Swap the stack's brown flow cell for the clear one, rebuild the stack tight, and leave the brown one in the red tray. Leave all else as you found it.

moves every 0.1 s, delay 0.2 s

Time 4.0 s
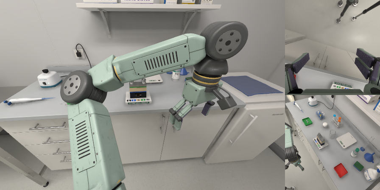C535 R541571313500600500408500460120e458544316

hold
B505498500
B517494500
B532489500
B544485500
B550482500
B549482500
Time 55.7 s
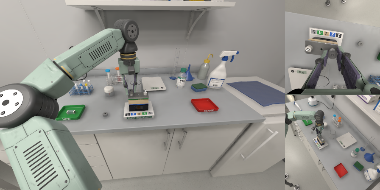C535 R485570359500600500409500458024e432541294

R500500500500446500500e502492495
R500500500500445500500e500500500
R500500500500446500500e500501501
R500500500499445500500e500502502
R500500500499446500500e501498499
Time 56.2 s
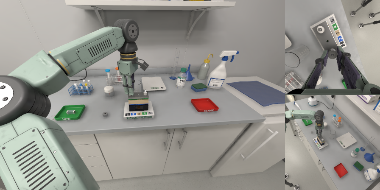C535 R485570359500600500474500403024e433537291

R500500500500446500500e500499500
R500500500500445500500e500501501
R500500500500445500500e500500500
R500500500500446500500e500500500
R500500500500446500500e500498499
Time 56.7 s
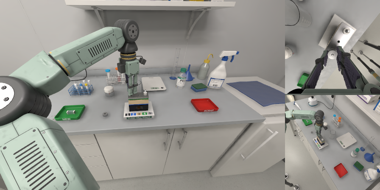C535 R485570359500600500567500426024e433538291

R500500500500445500500e500502501
R500500500500446500500e500501500
R500500500500446500500e499502501
R500500500500446500500e500498498
R500500500500446500500e500499499
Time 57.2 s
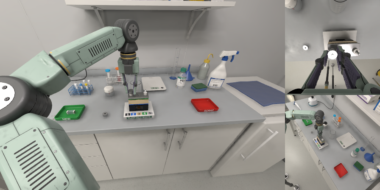C535 R485569359500600500597500525024e433537292

R500500500500446500500e499502500
R500500500500446500500e500500500
R500500500500445500500e499502501
R500500500500445500500e500498498
R500500500500446500500e502492495
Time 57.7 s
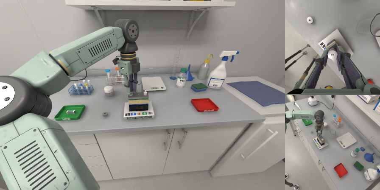C535 R485569359500600500534500594024e433537292

R500500500500450500500e501496497
R500500500500467500500
R500500500500487500500
hold
hold
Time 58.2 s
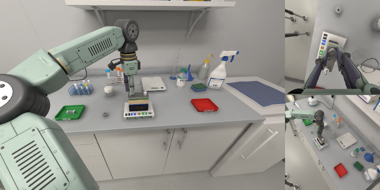C535 R485569359500600500458500591024e434536290

R500500500500502500510
R500500500500507500509
R500500500500525500500
R500500500500544500500e496518511
R500500500500553500500
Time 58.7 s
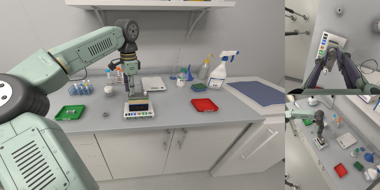C535 R485570359500600500464500593032e434537291

R500500500500554500500
R500500500500555500500
R500500500500555500500e499508505
R500500500500554500500
R500500500500554500500e500499499
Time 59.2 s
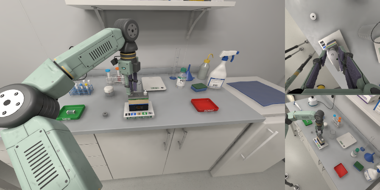C535 R485569359500600500556500583033e432545297

R500501500500554500500
R500500500501555500500e500497498
R500500500500555500500
R500499500500554500500e500496498
R500500500500555500500
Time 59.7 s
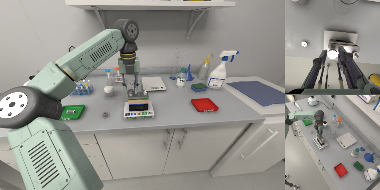C535 R485569359500600500600500499033e432546297

R500500500500555500500e500497497
R500501500500555500500
R500500500500555500500e500497497
R500500500500555500500e499500500
R500499500500554500500e500497498
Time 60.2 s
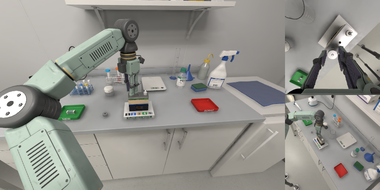C535 R485569359500600500563500422033e432546297

R500500500500555500500e500502501
R500500500500556500500e500498498
R500500500500555500500e500501501
R500500500500554500500e500498499
R500501500500554500500e499503501
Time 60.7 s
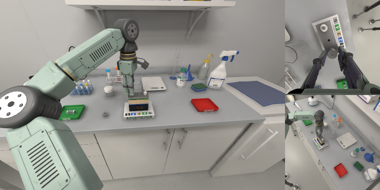C535 R485569359500600500469500405033e432546297

R500500500500555500500e500498498
R500500500500556500500e500502501
R500499500500555500500e500501500
R500500501500555500500e500502501
R500500500500551500500
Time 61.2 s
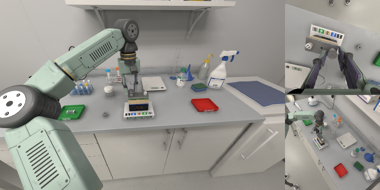C535 R485569359500600500404500474033e432546297

R500500500500532500500
R500500500500513500500
R500500500500502500500
hold
R500500500500499500485
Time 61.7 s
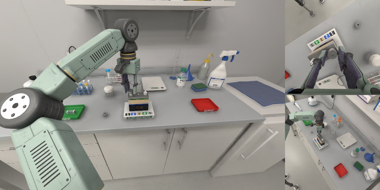C535 R485569359500600500409500541033e432548298

R500500500500498500500
R500500500500493500500
R500500500500475500500
R500500500500457500500
R500500500500447500500
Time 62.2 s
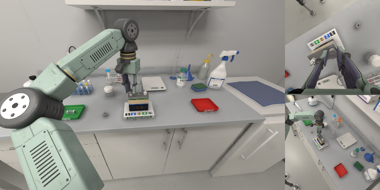C535 R485569359500600500407500537025e432548298

R500500500500445500500e502479487
R500500500500446500500
R500500500500446500500
R500500500500446500500e502493495
R500500500500445500500e500502501
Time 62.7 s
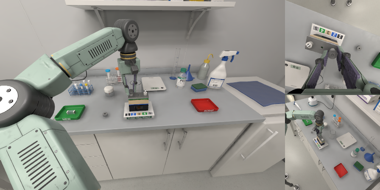C535 R485569359500600500413500451024e433539292

R500500500500446500500e500501501
R500500500500444500500e499502501
R500500500500446500500e499501500
R500500500500445499500e499502501
R500500500500446499500e500498498
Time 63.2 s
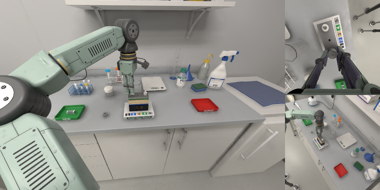C535 R485569359500600500492500400024e433537291

R500500500500445500500e500499499
R500500500500445500500e500502501
R500500500500446500500e500501500
R500500500500445500500e499502501
R500500500500444500500e500497499
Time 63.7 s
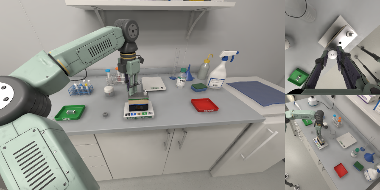C535 R485569359500600500580500439024e433537291

R500500500500445500500e500500500
R500500500500446500500e500500499
R500500500500446499500e500501500
R500500500500445499500e499502501
R500500500500444499500e499500500
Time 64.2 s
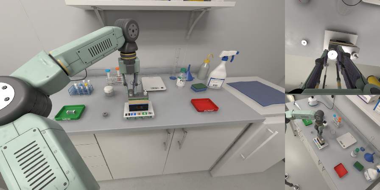C535 R485569359500600500591500542024e434537291

R500500500500445500500e500499499
R500500500500445500500e500498498
R500500500500446500500e499502501
R500500500500445500500e500498498
R500500500500448500500
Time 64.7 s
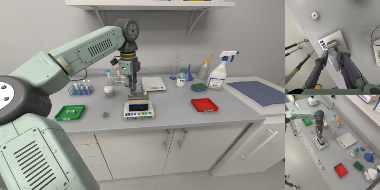C535 R485569359500600500515500599024e433537291

R500500500500467500500
R500500500500487500500
hold
hold
R500500500500502500510
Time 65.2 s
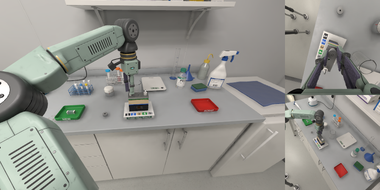C535 R485569359500600500456500590024e434534289

R500500500500508500508
R500500500500525500500
R500500500500543500500
R500501500500553500500
R500500500500554500500e496522514
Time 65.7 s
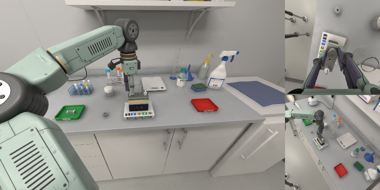C535 R485569359500600500471500596032e434535290

R500500500500555500500
R500500500500555500500
R500500500500555500500e500505503
R500500500500554500500e500500500
R500500500500554500500e500497498
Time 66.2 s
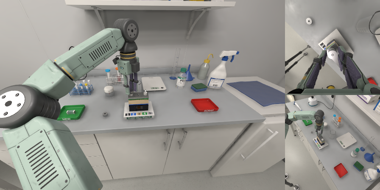C535 R485569359500600500571500571032e432546297

R500501500500555500500
R500500500501555500500e500500500
R500500500501554500500
R500500500500554500500e501497499
R500501500500555500500
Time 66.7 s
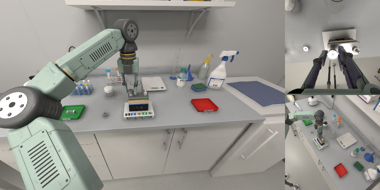C535 R485569359500600500598500481032e432546297

R500500500500555500500e500497498
R500500500500556500500e500500500
R500499500500554500500e500496497
R500500500500554500500
R500500500501554500500e500498499
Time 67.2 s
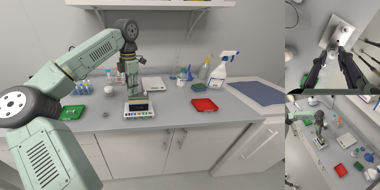C535 R485569359500600500546500411032e432546297

R500500501500555500500e500501500
R500499500500555500500e500497498
R500500500500555500500e500502501
R500500500500554500500e500498498
R500501500500555500500e500502501
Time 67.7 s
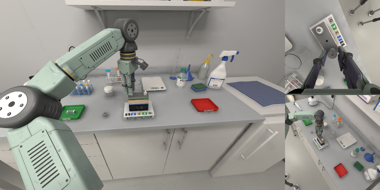C535 R485569359500600500451500413032e432546297

R500500500500554500500e500498499
R500500500500555500500e499502501
R500500500501554500500
R500500500500551500500e500503502
R500501500500533500500
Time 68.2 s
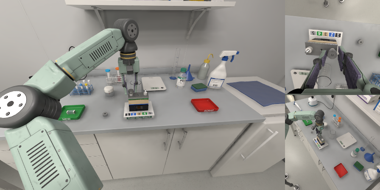C535 R485569359500600500400500492032e432546297

R500499500e500495496
R500500500500502500500
R500500500
R500500500500499500486
R500500500500498500500
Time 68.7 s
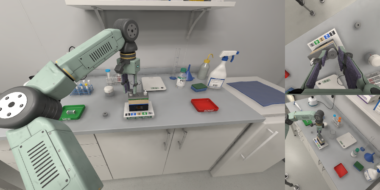C535 R485569359500600500408500540033e432546297

R500500500500493500500
R500500500500475500500
R500500500500457500500
R500500500500447500500
R500500500500445500500e504479487
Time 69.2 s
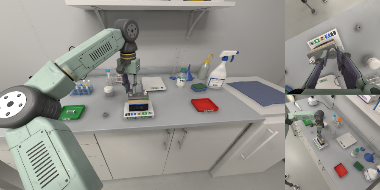C535 R485569359500600500403500525025e432545296

R500500500500445500500
R500500500500446500500e502492495
R500500500500445500500e500502502
R500500500500446500500e500501501
R500500500500445500500e499502502
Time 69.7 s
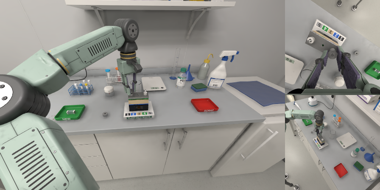C535 R485569359500600500425500434024e433537291

R500500500500445500500
R500500500499445499500e500500500
R500500500500446500500e500501500
R500500500500445500500e500503502
R500500500500445500500e499503502
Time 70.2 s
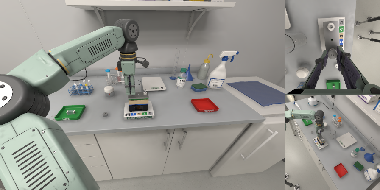C535 R485569359500600500513500401024e433537291

R500500500500445500500e500500500
R500500500500444500500e500499499
R500500500500444500500e501497498
R500500500500445499500e499501501
R500500500500445499500e499501500
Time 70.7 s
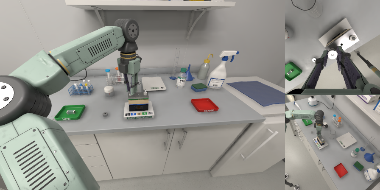C535 R485569359500600500590500457024e433537291

R500500500500445500500e500502501
R500500500500445499500e501498499
R500500500500445499500e500499499
R500500500500444500500e500501501
R500500500500445500500e500500500
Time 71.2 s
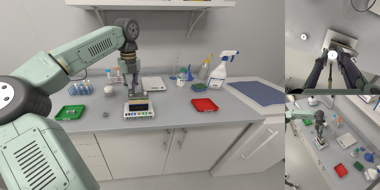C535 R485569359500600500580500560024e434537291

R500500500500445500500e499502501
R500500500500446500500e500497498
R500500500500444500500e502492495
R500500500500448500500e501496497
R500500500500467499500
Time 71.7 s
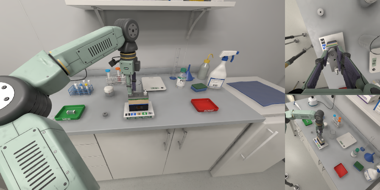C535 R485569359500600500494500600024e434536290

hold
R500500500500498500500
hold
R500500500500500500510
R500500500500502500508
